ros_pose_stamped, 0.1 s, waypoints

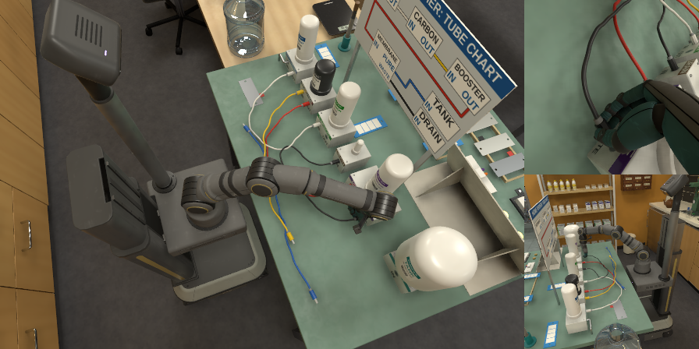R 519 -219 46, 18 -34 -92, -9 93 -36, 9, tips 14 29 104, 20 51 105, 6 50 105. Base. Camera 124 -400 1043, 14 39 -91, 94 -34 0
pose: {position: {x: 0.5189, y: -0.2195, z: 0.0462}, orientation: {x: -0.060, y: 0.979, z: -0.178, w: 0.078}}
gripper: {position: 0.0094}
thumb: {thumb_x: 0.0142, thumb_y: 0.0289, thumb_z: 0.1037}
index: {index_x: 0.0196, index_y: 0.0514, index_z: 0.1055}
middle: {middle_x: 0.0055, middle_y: 0.0504, middle_z: 0.1046}
base: {forward: 0.0000, left: 0.0000, turn_left: 0.000}

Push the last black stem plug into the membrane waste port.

pose: {position: {x: 0.5248, y: -0.2190, z: 0.0461}, orientation: {x: -0.057, y: 0.979, z: -0.178, w: 0.078}}
gripper: {position: 0.0000}
thumb: {thumb_x: 0.0136, thumb_y: 0.0422, thumb_z: 0.0988}
index: {index_x: 0.0183, index_y: 0.0422, index_z: 0.1024}
middle: {middle_x: 0.0052, middle_y: 0.0451, middle_z: 0.1023}
base: {forward: 0.0000, left: -0.0009, turn_left: 0.000}
